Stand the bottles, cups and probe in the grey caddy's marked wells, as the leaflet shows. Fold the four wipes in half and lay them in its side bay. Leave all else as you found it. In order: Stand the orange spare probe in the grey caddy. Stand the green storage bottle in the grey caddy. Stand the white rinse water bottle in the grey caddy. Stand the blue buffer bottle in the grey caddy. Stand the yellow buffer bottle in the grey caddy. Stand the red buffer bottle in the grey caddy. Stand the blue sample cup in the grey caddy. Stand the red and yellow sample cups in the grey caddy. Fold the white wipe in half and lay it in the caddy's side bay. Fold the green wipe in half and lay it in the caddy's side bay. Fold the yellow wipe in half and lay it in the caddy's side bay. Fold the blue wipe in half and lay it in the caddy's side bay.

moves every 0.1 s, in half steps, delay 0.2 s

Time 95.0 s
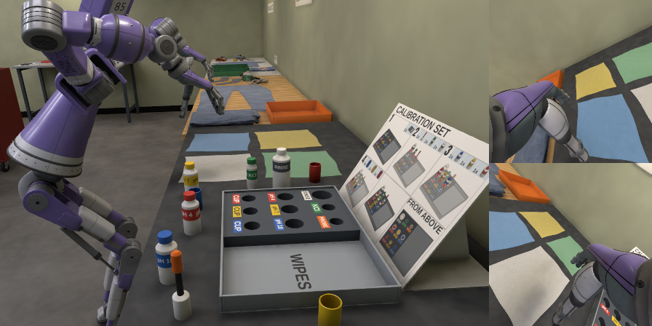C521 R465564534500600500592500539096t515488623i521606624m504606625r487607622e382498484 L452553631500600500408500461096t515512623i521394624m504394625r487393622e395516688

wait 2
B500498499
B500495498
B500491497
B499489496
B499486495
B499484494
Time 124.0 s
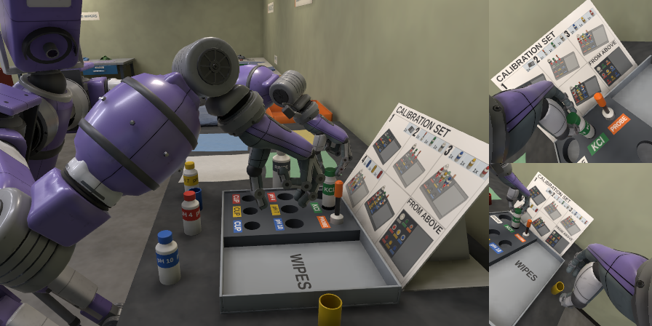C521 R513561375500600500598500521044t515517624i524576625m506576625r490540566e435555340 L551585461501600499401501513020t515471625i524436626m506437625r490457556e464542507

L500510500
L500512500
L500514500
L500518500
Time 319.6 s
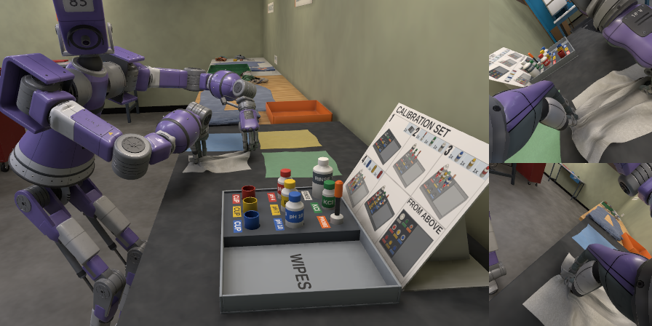C521 R455616564500600500484500599000t519548620i520560624m504546625r487549621e425580478 L500607570500600499484501599000t516457624i522449626m503455624r488453622e447554646

R500482500 L500486500
R498478501 L500486500
R498478501 L502486499
R500476500 L503486500
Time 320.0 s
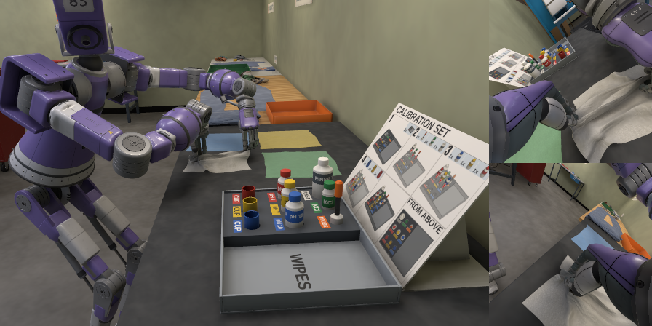C521 R455614564500600500484500599000t519548620i520561624m504546625r487549621e425579478 L500605570500600500484500599000t516457624i522449626m503455624r488453622e447554646

R500476500 L502486499
R500476500 L500486500
R498478501 L500486500
R500478500 L500486500
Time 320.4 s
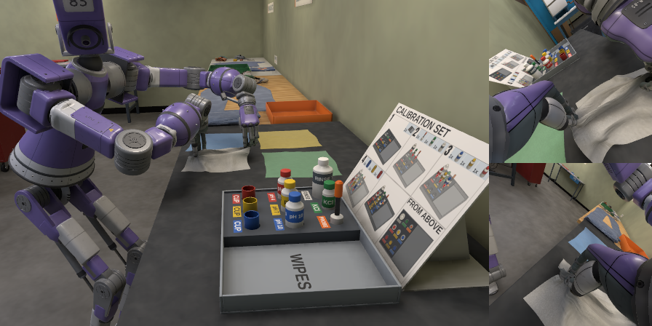C521 R454609564500600500484500599000t519548620i520561624m504546625r487549621e426577478 L500603570500600499484501599000t516457624i522449626m503455624r488453622e447553646

R500472500500502500500 L500482497500502500500
R500468500500504500500 L500474497500504500500
R500466503500504500500 L500468497500504500500
R500466503500504500500 L500466497500504500500
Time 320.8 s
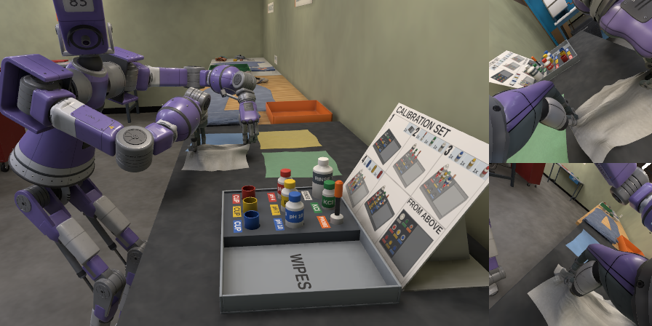C521 R454603564500600500485500599000t520549620i520561624m504545624r487549621e427574478 L500599570500600499484501599000t516457624i522449626m503455624r488453622e447552646

R501466502500504500500 L499468496500504500500
R500466500500504500500 L501468494500504500500
R500466500500504500500 L501466494500504500500
R498466501500504500500 L500466497500504500500
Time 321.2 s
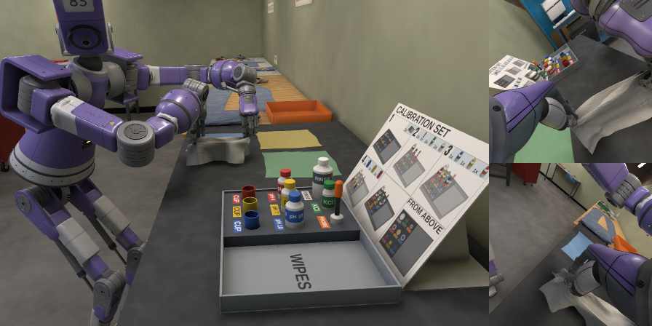C521 R455597564501600500487500599000t520549620i520561624m504545624r487549621e429571478 L500593569500600499487501599000t516457624i522449626m503455624r488453622e448551645

R500466503498504501500e509474498 L500466497500504500500
R501464502498504501500 L499468496500504500500
R501464502500504500500 L501466494500504500500
R500466500500504500500 L500466497502504499500
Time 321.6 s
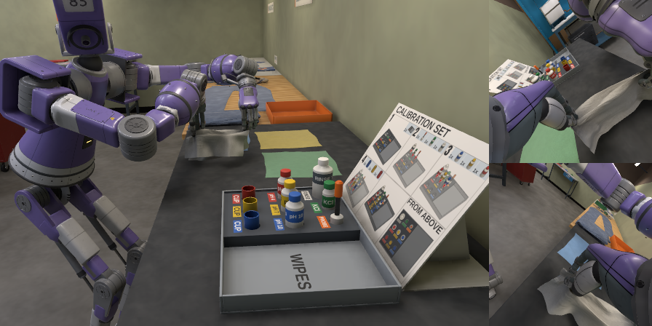C521 R454589564500600500490500600000t520549620i520561624m504545624r487549621e430567478 L500585568500600499490501599000t516457624i522449626m503455624r488453622e449549644

R498466501500504500500 L500466497502504499500e508484491
R500466503500504500500m501490494 L499466496500504500500t506463476e508482491
R500466503500504500500t501527483 L499468496501504502500
R500468500500504500500 L500468497501504502500
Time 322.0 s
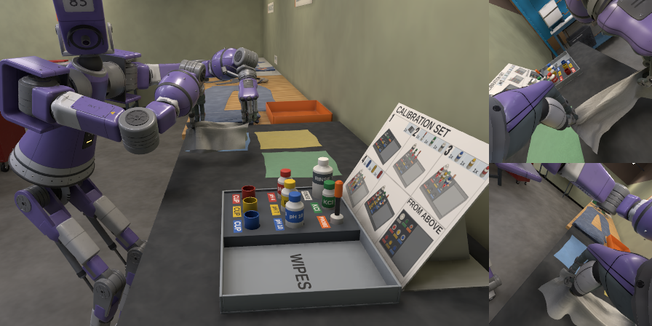C521 R454582565500600500493500600000t520549620i520561624m504544624r487549621e432562478 L500578567501600500493500600000t515454623i522450626m503455624r488453622e450547643

R500474500 L500474497500504500500
R500482500500502500500r500499500 L500482497
R501488502
L502494499
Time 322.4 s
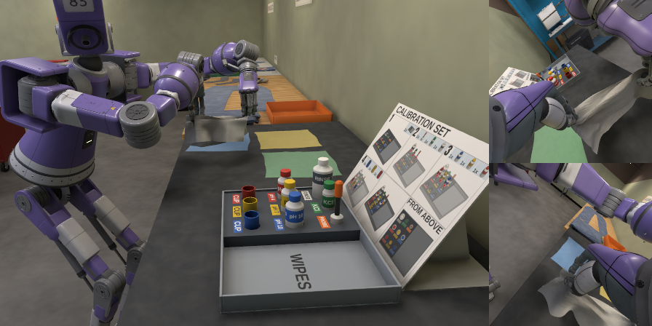C521 R454576565500600500495500600000t520549620i519561624m504543624r487549621e433559479 L500573567500600500495500600000t515454623i522450626m503455624r488453622e452544641

R500498500
hold
hold
hold
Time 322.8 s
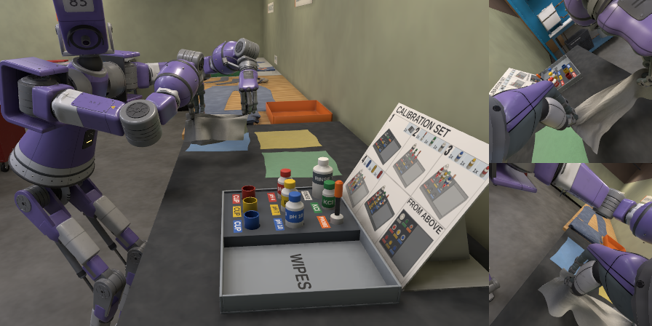C521 R455575565500600499496501600000t520549620i519561624m504543624r487549621e433558479 L500572567500600500495500600000t515454623i522450626m503455624r488453622e452544640

hold
hold
hold
hold
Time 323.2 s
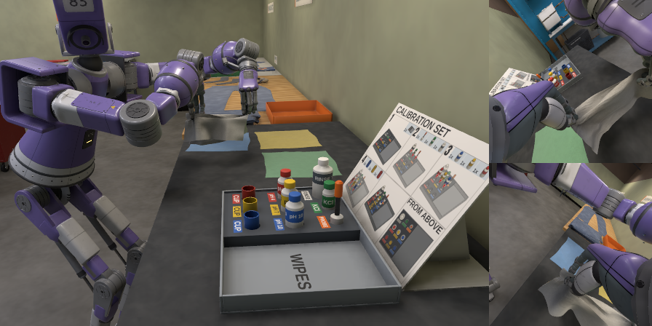C521 R455575565500600499496501600000t520549620i519561624m504543624r487549621e433558479 L500572567500600500495500600000t515454623i522450626m503455624r488453622e452544640

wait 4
R500498500 L500498500
R501494494 L501494494
R505488486 L505488486
R508480474 L509480476
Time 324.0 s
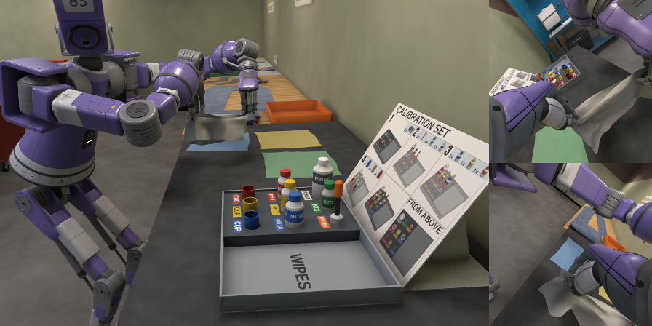C521 R455575565500600499496501600000t520549620i519561624m504543624r487549621e433558479 L500571567500600500495500600000t515454623i522450626m503455624r488453622e452544640

R512474466 L512474466
R513470463 L512470462
R513468461501500502500 L513468461
R513468461 L514470462
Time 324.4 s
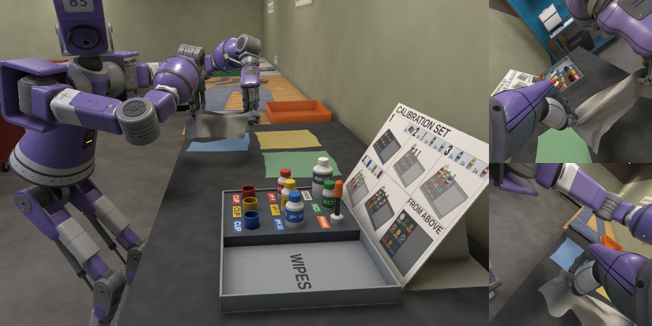C521 R457571560500600500496500600000t520549620i519561624m504543624r487549621e433556477 L502567561500600500495500600000t515454623i522450626m503455624r488453622e455542636

R513468461 L514470462
R513468461 L513468461
R512470462 L512468462
R513468461 L513468461e515472459
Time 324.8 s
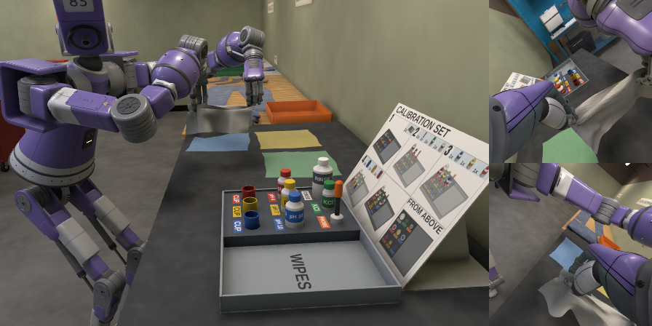C521 R459564551500600500496500600000t520549620i519561624m504543624r487549621e432553473 L505561553500600500495500600000t515454623i522450626m503455624r488453622e460539628

R514470462500502500500 L514470462
R513468463 L514468462
R513468461 L513470463499502498500
R513468461 L513468461
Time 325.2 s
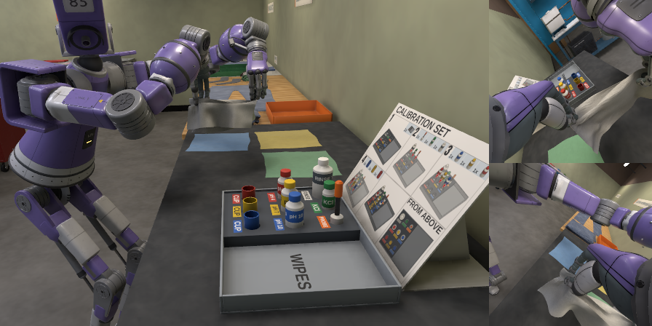C521 R462558544500600501496499600000t520549620i519561624m504543624r487549621e431550469 L508554545500600500496500600000t515454623i522450626m503455624r488453622e463534620

R513470463 L513472463
R510478473 L510478473
R505488484 L507486485
R502494493 L502492493
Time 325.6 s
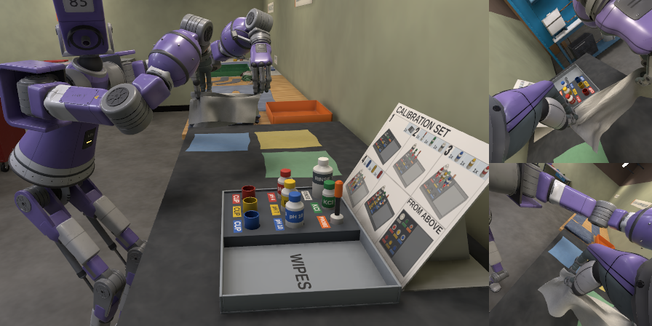C521 R465551536500600501496499600000t520549620i519561624m504543624r487549621e430546467 L510548538500600500496500600000t515454623i522450626m503455624r488453622e465530610

R502496496 L502496496
hold
R500498497 L500500497
hold
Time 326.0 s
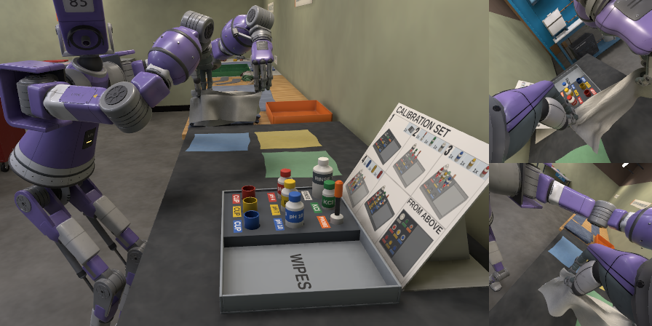C521 R465550534500600500496500600000t520549620i519561624m504543624r487549621e430545466 L511547536500600500496500600000t515454623i522450626m503455624r488453622e465529607

hold
hold
hold
hold
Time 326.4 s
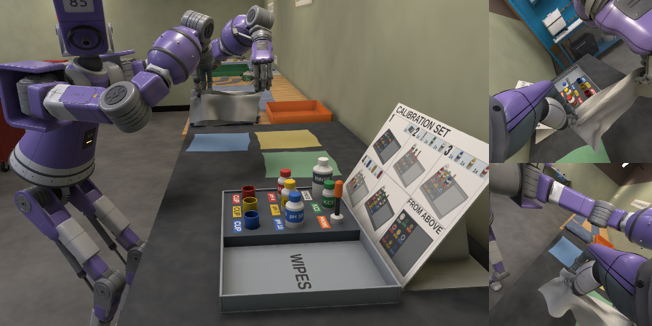C521 R465550534500600500496500600000t520549620i519561624m504543624r487549621e430545466 L511547536500600500496500600000t515454623i522450626m503455624r488453622e465529607

B501499500
B502496500
B504493500
B506490500
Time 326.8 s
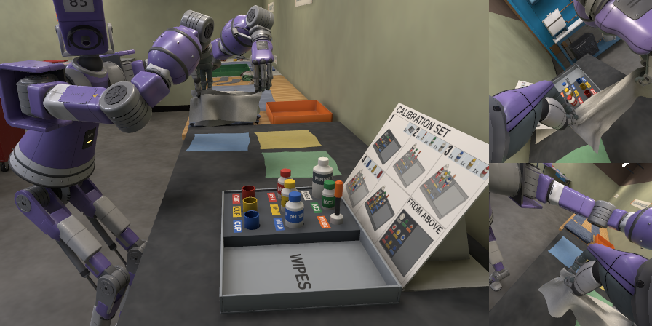C521 R466550534500600500496500600000t520549620i519561624m504543624r487549621e430545466 L511547536500600499496501600000t515454623i522450626m503455624r488453622e465529607

B509487500
B510484500
L502500499 B512482500
B513480500
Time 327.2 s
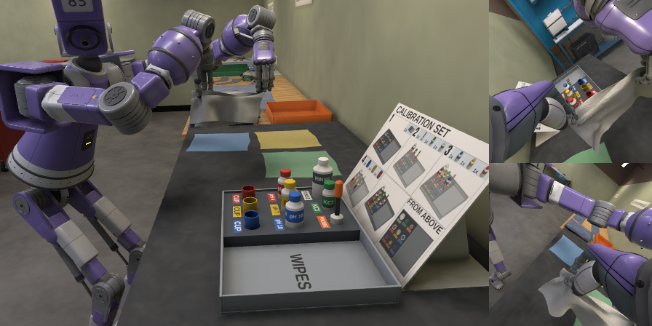C521 R467550529500600500496500600000t520549620i519561624m504543624r487549621e431545462 L512547531500600499496501600000t515454623i522450626m503455624r488453622e467529602

B515477500
B516475500
B518472500
B520470500
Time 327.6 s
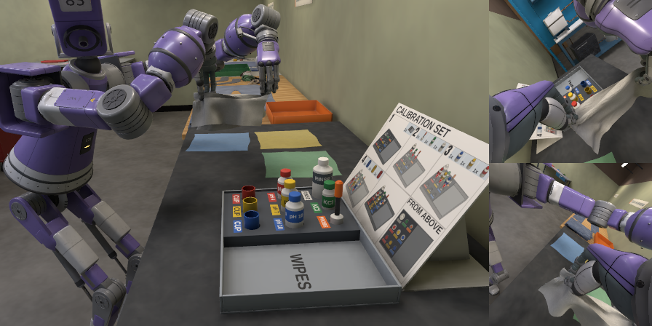C521 R470550519500600500496500600000t520549620i519561624m504543624r487549621e433545452 L515546521500600499496501600000t515454623i522450626m503455624r488453622e469529593

B521468500
L502500499501500502500 B521466500
L500500500 B523464500
B524463500
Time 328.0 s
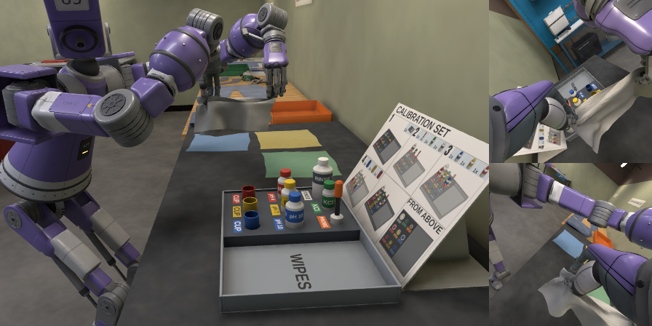C521 R474550504500600500496500600000t520549620i519561624m504543624r487549621e437545438 L519547506500600500496500600000t515454623i522450626m503455624r488453622e473529579

B525462500
B526460501
B526459501
B526458500
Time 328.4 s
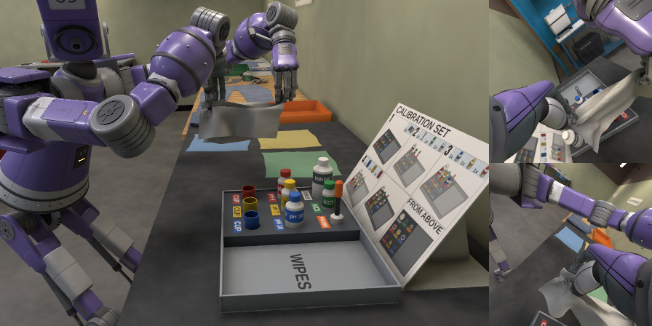C521 R478550487500600500496500600000t520549620i519561624m504543624r487549621e442545421 L524546489500600500496500600000t515454623i522450626m503455624r488453622e478529561

B527457500
B528457500
B528457500
B528457500
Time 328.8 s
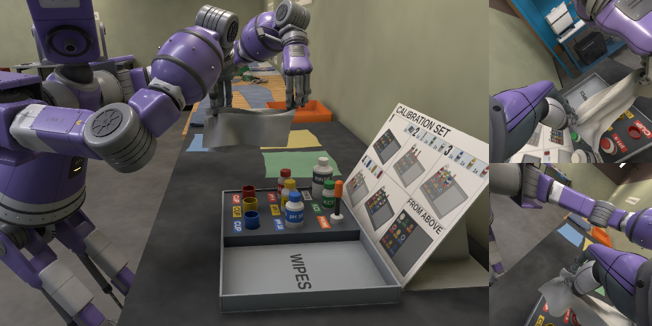C521 R483550467500600500496500600000t520549620i519561624m504543624r487549621e447545402 L529546469500600500496500600000t515454623i522450626m503455624r488453622e483529542

B527458500
B526459500
B526459500
B526460500
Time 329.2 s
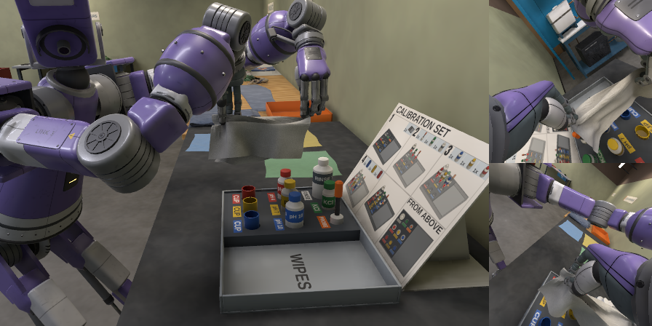C521 R488550450500600500496500600000t520549620i519561624m504543624r487549621e453545382 L534547452500600500496500600000t515454623i522450626m503455624r488453622e488529522

B525461500
B524462500
B524463500
B523465500
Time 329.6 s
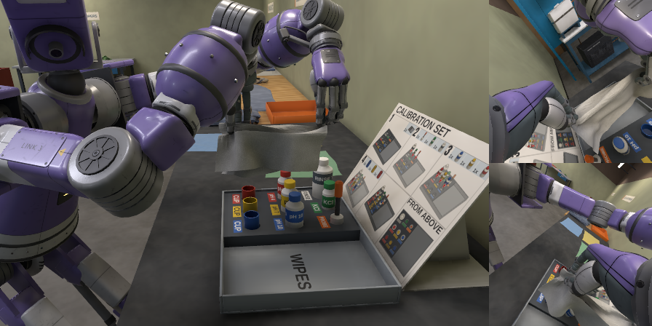C521 R494550428500600500496500600000t520549620i519561624m504543624r487549621e458545363 L539547431500600500496500600000t515454623i522450626m503455624r488453622e493529503

B522466500
B520469500
B519471500
B517474500
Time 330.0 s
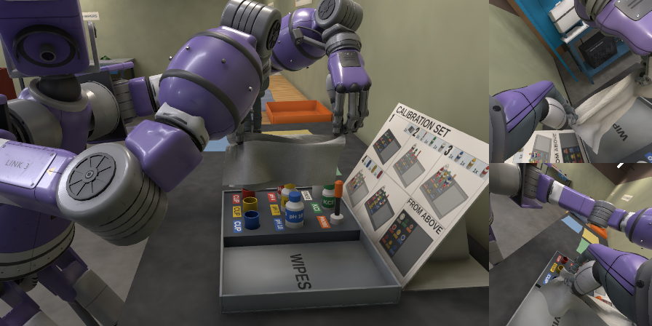C521 R498550414500600500496500600000t520549620i519561624m504543624r487549621e462545346 L543547416500600500496500600000t515454623i522450626m503455624r488453622e498529486

B516475500
B514478500
B512480500
B510484500
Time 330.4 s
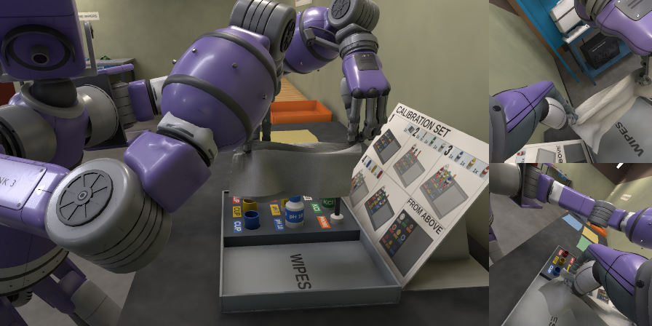C521 R502550400500600500496500600000t520549620i519561624m504543624r487549621e466545333 L547547402500600500496500600000t515454623i522450626m503455624r488453622e501529474

B509486501
B508489501
B506491500
B504494499
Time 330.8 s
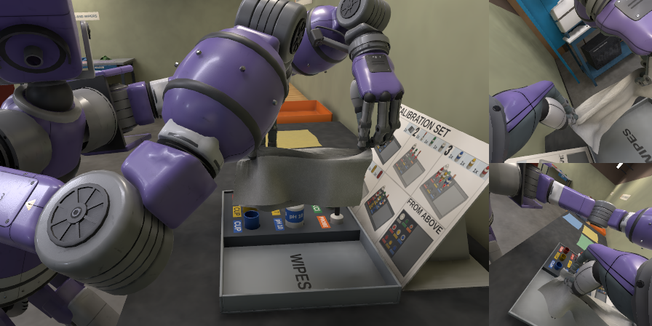C521 R504550392500600500496500600000t520549620i519561624m504543624r487549621e468545325 L549546394500600500496500600000t515454623i522450626m503455624r488453622e503529465

hold
hold
R500500503
hold
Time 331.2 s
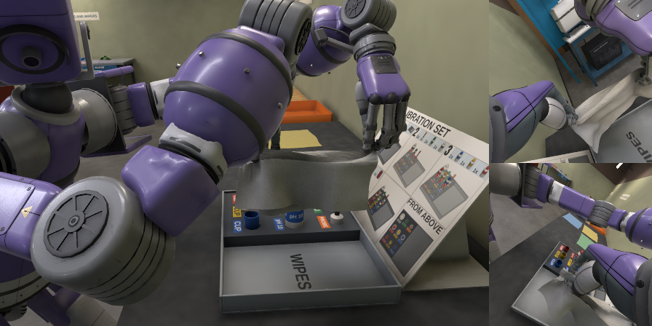C521 R504550390500600500496500600000t520549620i519561624m504543624r487549621e469545322 L550547392500600500496500600000t515454623i522450626m503455624r488453622e504529462

hold
hold
hold
hold
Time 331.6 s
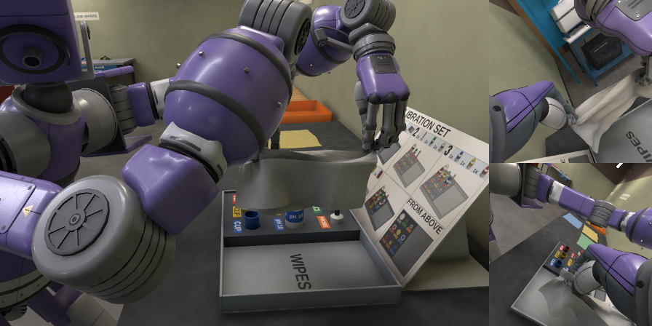C521 R504550390500600500496500600000t520549620i519561624m504543624r487549621e469545322 L550546392500600500496500600000t515454623i522450626m503455624r488453622e504529462

hold
hold
hold
hold
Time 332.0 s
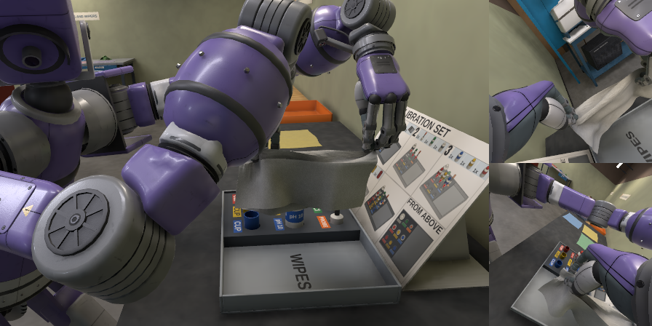C521 R504550390500600500496500600000t520549620i519561624m504543624r487549621e469545322 L550546392500600500496500600000t515454623i522450626m503455624r488453622e504529462

hold
hold
hold
R499506496 L501506494
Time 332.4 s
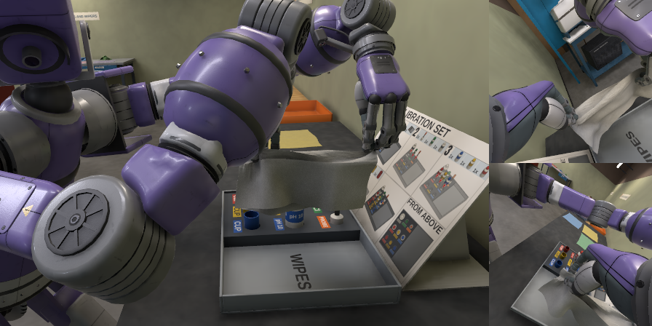C521 R504550390500600500496500600000t520549620i519561624m504543624r487549621e469545322 L550546392500600500496500600000t515454623i522450626m503455624r488453622e504529462

R499512488 L501514487
R501524477 L499528476
R501534467 L499538466
R500542463 L501544457
